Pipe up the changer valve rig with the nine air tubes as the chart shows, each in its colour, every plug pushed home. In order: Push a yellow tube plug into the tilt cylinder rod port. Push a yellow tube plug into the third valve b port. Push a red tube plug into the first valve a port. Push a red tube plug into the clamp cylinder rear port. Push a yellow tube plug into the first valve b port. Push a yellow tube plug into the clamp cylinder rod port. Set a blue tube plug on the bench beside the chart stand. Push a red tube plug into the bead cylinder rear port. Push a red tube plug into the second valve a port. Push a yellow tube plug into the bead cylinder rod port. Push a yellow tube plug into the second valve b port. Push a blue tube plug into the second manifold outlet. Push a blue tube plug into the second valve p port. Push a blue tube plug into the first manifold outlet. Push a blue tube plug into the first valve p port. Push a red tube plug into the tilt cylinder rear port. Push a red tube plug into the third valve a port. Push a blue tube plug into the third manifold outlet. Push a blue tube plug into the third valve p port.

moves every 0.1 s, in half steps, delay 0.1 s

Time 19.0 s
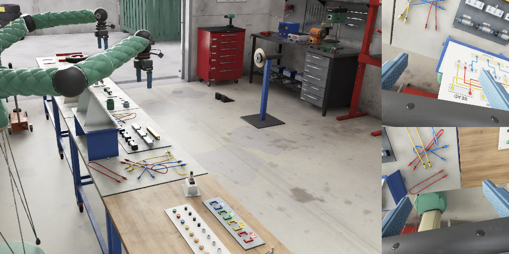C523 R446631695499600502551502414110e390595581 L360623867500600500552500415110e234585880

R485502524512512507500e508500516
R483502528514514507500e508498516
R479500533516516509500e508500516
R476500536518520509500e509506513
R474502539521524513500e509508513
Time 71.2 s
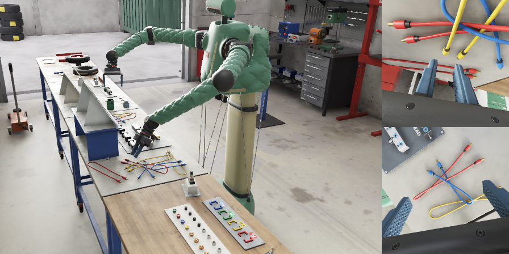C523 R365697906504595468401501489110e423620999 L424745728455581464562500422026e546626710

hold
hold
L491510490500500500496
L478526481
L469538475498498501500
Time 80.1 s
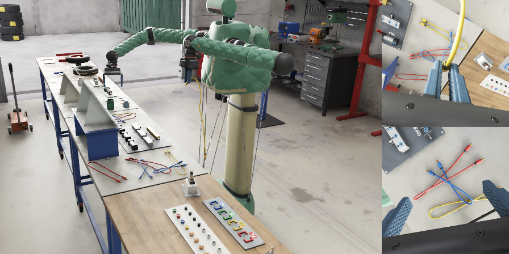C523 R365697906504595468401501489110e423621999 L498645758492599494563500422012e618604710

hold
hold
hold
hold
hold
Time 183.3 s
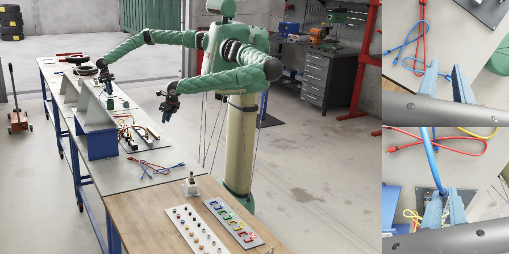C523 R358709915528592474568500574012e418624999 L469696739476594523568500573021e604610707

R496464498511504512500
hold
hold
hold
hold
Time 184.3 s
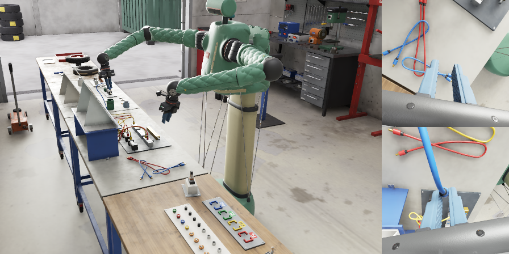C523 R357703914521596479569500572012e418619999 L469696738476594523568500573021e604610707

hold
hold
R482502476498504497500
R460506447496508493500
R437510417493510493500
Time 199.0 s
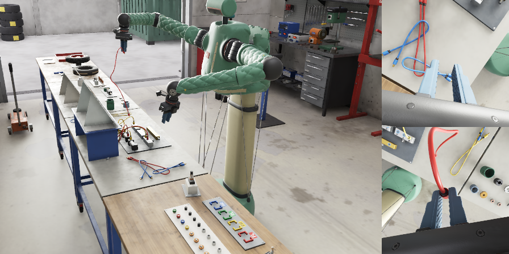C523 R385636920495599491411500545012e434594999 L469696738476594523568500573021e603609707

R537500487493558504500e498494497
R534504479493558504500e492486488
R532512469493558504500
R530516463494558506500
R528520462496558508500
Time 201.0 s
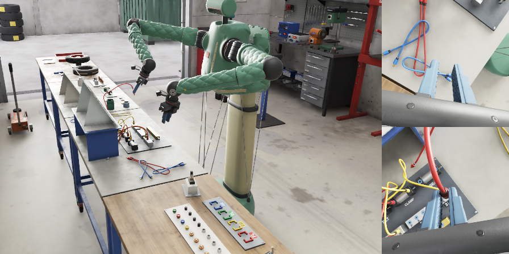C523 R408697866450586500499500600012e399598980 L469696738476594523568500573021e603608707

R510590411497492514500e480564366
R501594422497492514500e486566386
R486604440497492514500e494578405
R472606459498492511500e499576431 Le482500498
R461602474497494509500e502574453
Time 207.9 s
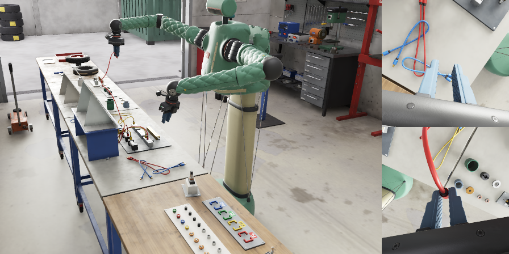C523 R367649942498600495409500541012e441597999 L469696739476594523568500573021e603609707

hold
hold
hold
hold
R527510511503510498500
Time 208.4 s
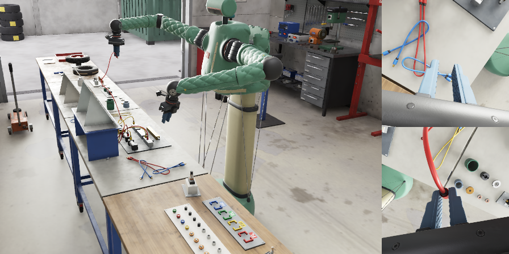C523 R367649942498600495409500541012e441597999 L469696739476594523568500573021e603609707

R553524522507522496500
R576538531508532494500
R591544535510536493500
R598548535512540492500e527526525
R597550529510540491500e525522522
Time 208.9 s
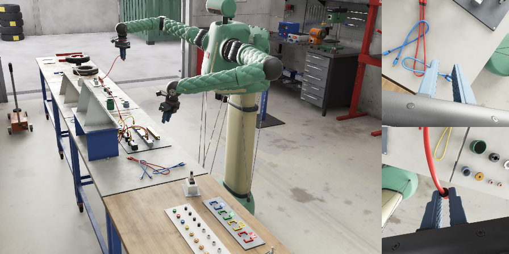C523 R381657947501600501419500558012e446603999 L469696739476594523568500573021e603609707

R592548508508540490500
R588548484506542491500
R583546459504542495500
R581546441502542496500
R580544432501540494500e454476464
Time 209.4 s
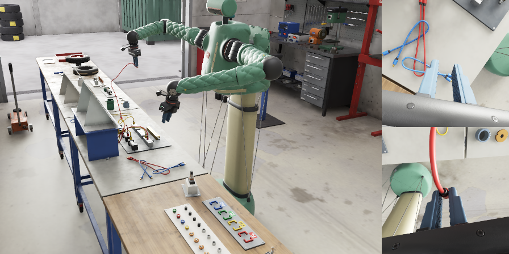C523 R406671945509599506448500586012e449608999 L469696739476594523568500573021e603609707

R577544429499540496500e447472454
R572542425499540498500e440468444
R562538420499536498500e432468435
R545530409498532501500e419462412
R531524399497528507500e412458395
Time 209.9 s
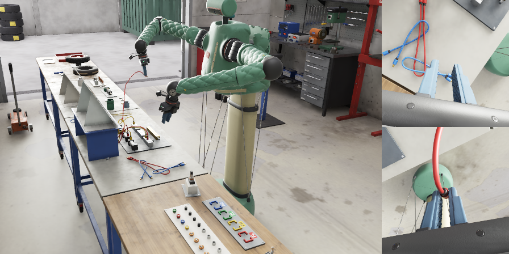C523 R423682926514599503480500598012e434600999 L469696739476594523568500573021e603609707

R518520394497524509500e413460385
R515518389497524509500
R511516391498522508500
R511514391499522510500e423476361
R510516390499520513500e429478355
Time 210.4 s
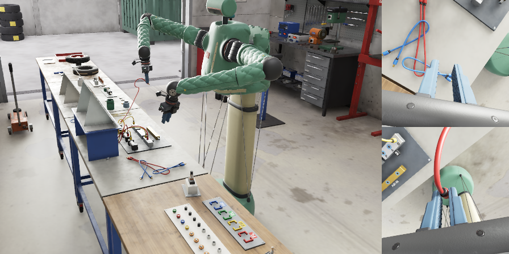C523 R427688901508600500500500600012e417593999 L469696738476594523568500573021e603609707

R505520393498518516500e439482355
R493532401499510520500e448490354
R481540407501502526500
R468552413502494532500
R457558415502490539500
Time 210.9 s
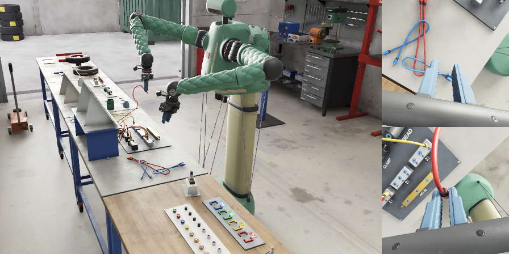C523 R426697871490599501512500599012e401589978 L469696738476594523568500573021e603609707

R451560417502486542500e476520353
R452558421502486542500e483524360
R452566429501486540500e485544377
R452576436500484539500e485588406
R449590453498484537500e488606431
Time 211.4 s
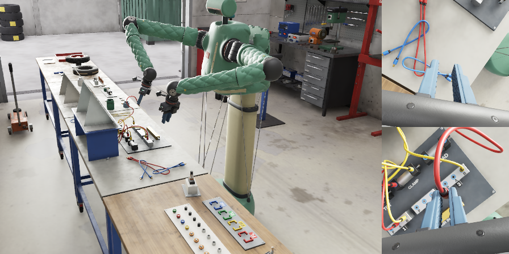C523 R415711852460592501502500600012e397594951 L469696738476594523568500573021e603609707

R446600466496486534500
R445592479496488527500e495610472
R444580485497492521500e498618504
R439558495499494513500e501604523
R437540499e502564518
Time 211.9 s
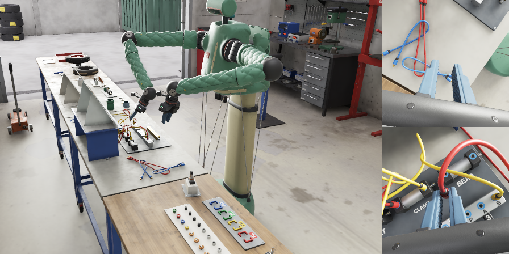C523 R401736841438578493491501600012e395625943 L469696738476594523568500573021e603609707

R442526500e502530506
R454516500e501512494
R474508501e502512492
hold
hold
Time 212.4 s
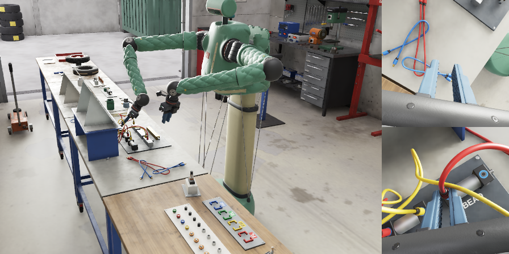C523 R390742840437577493490501599012e395628945 L469696738476594523568500573021e604609707

hold
hold
hold
hold
hold
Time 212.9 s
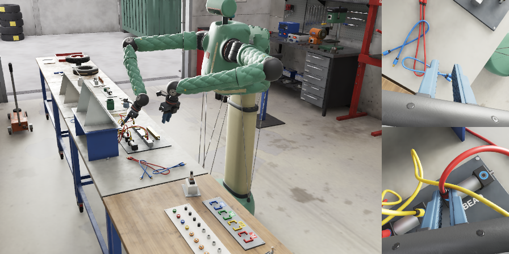C523 R390742841437577493490501599012e395628945 L469696738476594523568500573021e603609707

hold
R499506503499500503500
R498514504498500504500
R499514506
R499508503
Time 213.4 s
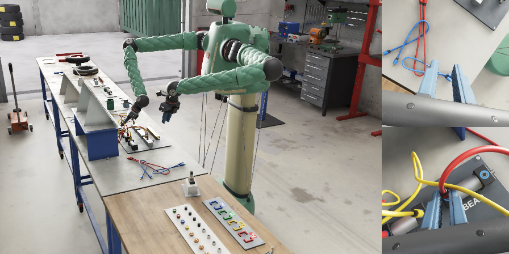C523 R389744841436576492490501599012e395630945 L469696738476594523568500573021e603609707

R501510502
R501514502
R501510504
Re502504484
hold
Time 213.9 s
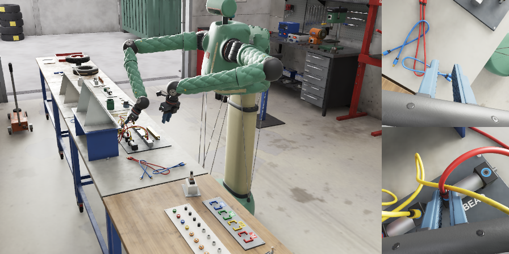C523 R389747841435576492490501599012e395632945 L469696738476594523568500573021e603609707

hold
hold
R499510503
R499520503
R498532504501502497500
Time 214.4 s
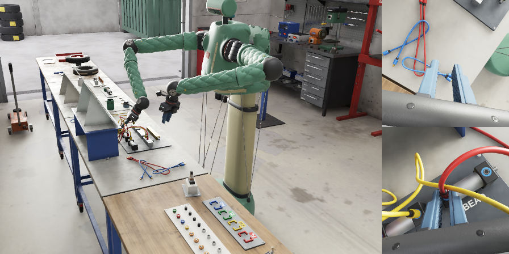C523 R389748841435576492490501599012e395633944 L469696738476594523568500573021e603609707

R498540504501500494500
R498538504e504526488
R498532504e502516489
R498518504501500494500e502510492
R499504503499500496500e499498496
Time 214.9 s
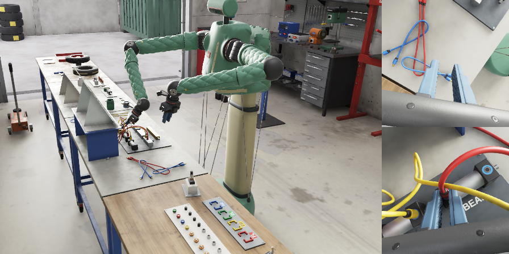C523 R389749841434575493490501600012e396634943 L469696739475594523568500573021e602609707

R501498504e501500497
R501494504
hold
hold
hold
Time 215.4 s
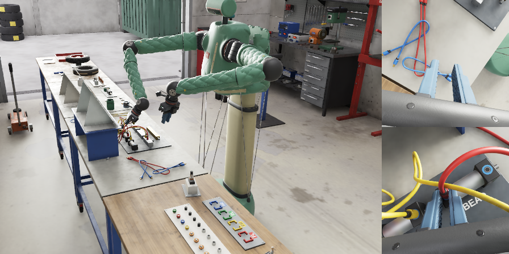C523 R389749841436576493490501600012e395633944 L469696738476594523568500573021e603609707

R499494503501500502500
hold
hold
R499494503498500501510
R501494504498500501509
hold
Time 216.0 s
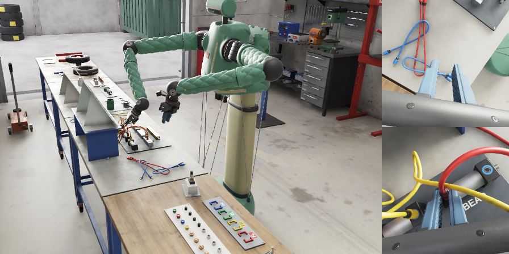C523 R389749841436576493490501600012e396633944 L469696738476594523568500573021e603609707

hold
hold
R503496501
R508488502
R518474505
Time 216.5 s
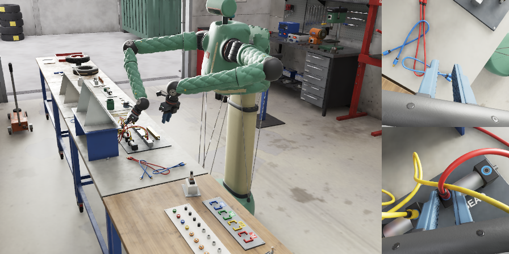C523 R390748841435576492490501600021e395633944 L469696738476594523568500573021e603609707

R528456505e498480494
R538434506e497464495
R546414508e498456497
R546394508e498446504
R543382507e497438507
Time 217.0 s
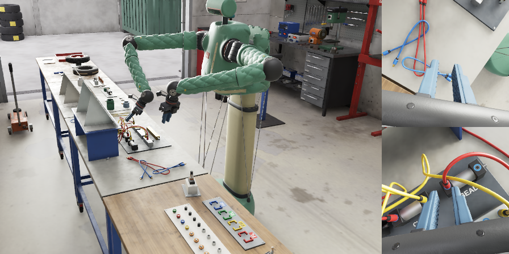C523 R398733842435576492490502599021e395625946 L469696738476594523568500573021e604609707

R536378507e499432510
R530374509500496500500e503428515
R524392510501486497500e504432531
R520414515501474494513e506442552
R512432521503460493500e510446568
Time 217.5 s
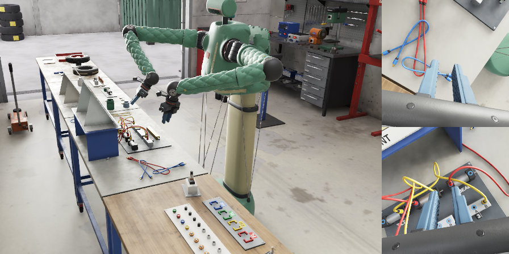C523 R407702844438577486480502598021e395603955 L469696738476594523568500573021e603609707

R510448525503450491500e513454583
R508456526505444489500e517458590
R510458525505442489500e520456588
R511460527506442491500e524456578
R511458527506442491500e526450571
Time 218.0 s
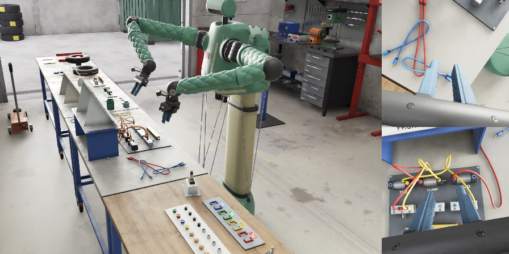C523 R409692849454582466441501581034e399594974 L469696739476594523568500573021e603609707

R509464528509444492500e525464565
R505472528510444493500e521492563
R498484526510442493500e516508552
R491498523510442493500e509520542
R488512522509442496500
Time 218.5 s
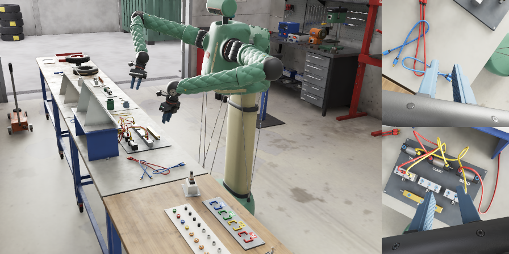C523 R409685856483588456407501537034e406588996 L469696738476594523568500573021e603609707

R486518522511442498500
R483516521512440499500
R486518522512442499500
R484518523511442502500
R482518524511442502500e489522483
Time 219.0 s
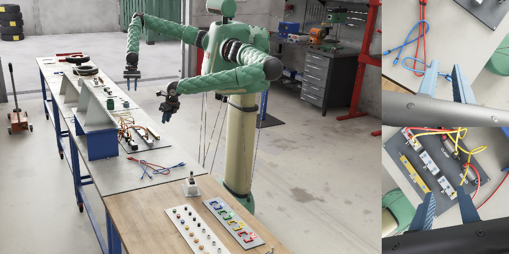C523 R406690860504592461400501493034e407589999 L469696738476594523568500573021e603609707

R480518528511442502500e488520479
R482520527511442505500e486524476
R481518525509442506500e486524476
R480518523510442508500e485518471
R478518525510442508500e486514468
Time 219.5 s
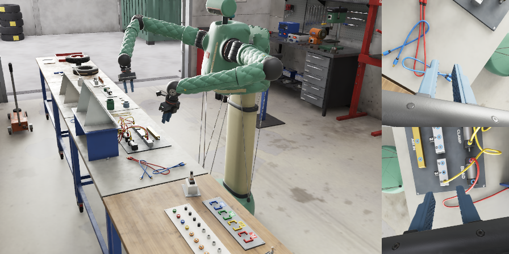C523 R400695866518595475417501445034e405593997 L469696738476594523568500573021e603609707

R476518526508442509500e487512470
R476518526507442510500e488512472
R476518526507442510500e488512472
R478516525505444511500e489510469
R475518524505442511500e489510473
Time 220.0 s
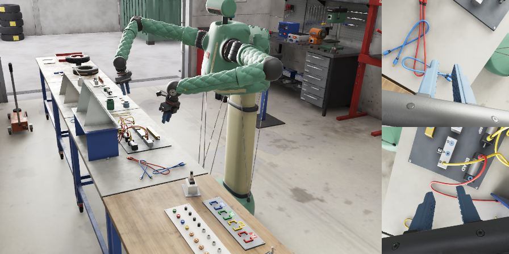C523 R393701872518598493460501408034e403596991 L469696738476594523568500573021e604609707

R472520523502442511500e490512475
R471524522501444512500e492512481
R467532520501444512500
R462540516499442513500
R458548513498444511500e489528476
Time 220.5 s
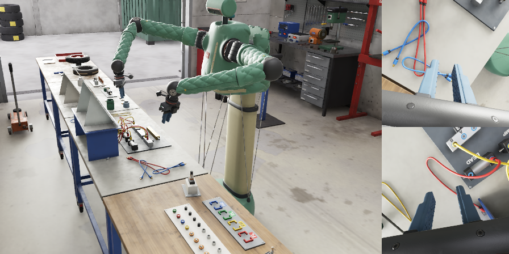C523 R386707876511599501505500400034e402598989 L469696738476594523568500573021e604609707

R456554513498444511500e489530476
R456556510496442512500e490530478
R459558511495444511500e490538478
R460560505494452509500e490540478
R462570501496460508500e488548472
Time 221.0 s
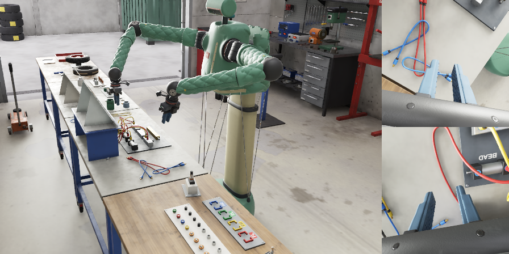C523 R375722878501600501552500415034e400604987 L469696738476594523568500573021e604609707

R467584493496472505500e485558457
R473592489497486502500e485558450
R479588487e488568453 Le482498498
R485570488e494578470
R492540496499500503500e499562484 Le482496498
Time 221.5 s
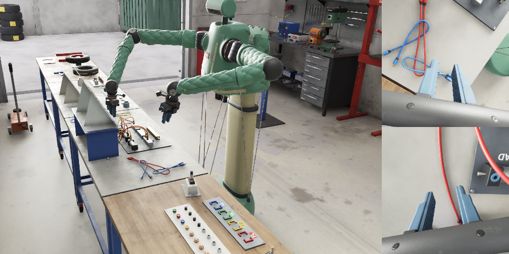C523 R367744876499600498566500425034e398617979 L469696738476594523568500573021e604609707

R498512501
hold
hold
hold
hold
